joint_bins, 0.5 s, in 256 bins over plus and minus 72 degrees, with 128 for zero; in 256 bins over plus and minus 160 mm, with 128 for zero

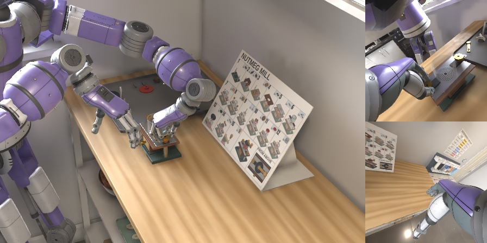R joints 89 50 -61 124 -122 96 -116, 457 -154 315, 0 0 -100, 100 0 0, 96, tips 15 -12 123, 21 106 124, 4 106 125, -13 107 122. L joints 84 26 -87 54 106 -103 -121, 444 189 89, -8 14 -99, 89 46 0, 17, tips 23 -31 124, 23 -64 126, 5 -62 125, -10 -42 56. Torso joints 516. Base. Camera 1050 -1220 1120, -31 79 -54, 93 36 0

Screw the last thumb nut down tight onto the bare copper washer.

128 128 128 128 128 128 128 255 128 128 128 128 128 128 128 128 128 128 128 128 128 128 128 128 128 128 128 85 128 139 130 128 120 129 129 118 129 128 129 132 128 128 128 128
